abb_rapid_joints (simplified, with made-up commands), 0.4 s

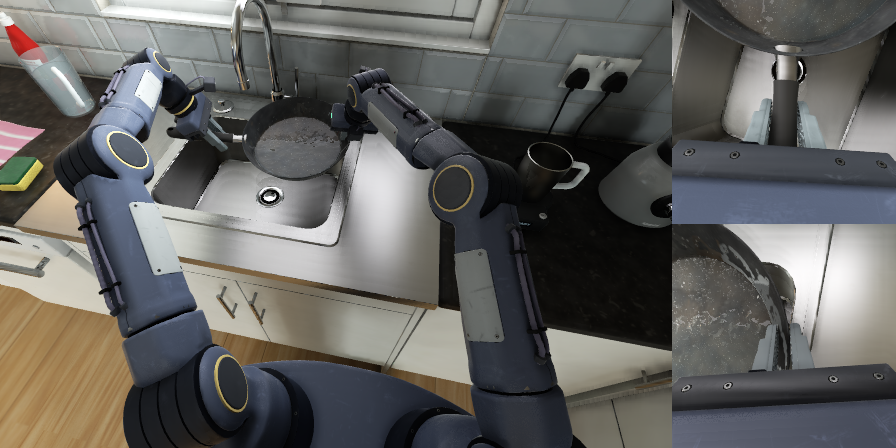R joints -24 75 12 32 -33 54 23, 718 121 78, 44 24 -87, 24 -96 -14, 13. L joints 30 56 13 32 -5 82 -103, 638 438 70, 20 -36 -91, -96 -24 -11, 26. Torso joints 536. Camera 47 17 629, 57 11 -81, 20 -98 0
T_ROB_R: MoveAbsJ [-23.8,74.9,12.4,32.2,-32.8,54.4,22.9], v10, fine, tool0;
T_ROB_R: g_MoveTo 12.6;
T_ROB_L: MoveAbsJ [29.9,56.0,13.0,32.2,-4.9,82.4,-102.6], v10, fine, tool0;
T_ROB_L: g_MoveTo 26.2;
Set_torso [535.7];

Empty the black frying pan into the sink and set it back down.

T_ROB_R: MoveAbsJ [-25.3,72.3,9.4,38.3,-35.6,48.0,26.9], v80, fine, tool0;
T_ROB_R: g_MoveTo 0.0;
T_ROB_L: MoveAbsJ [31.2,54.2,14.4,35.5,-3.9,77.5,-105.3], v40, fine, tool0;
T_ROB_L: g_MoveTo 0.6;
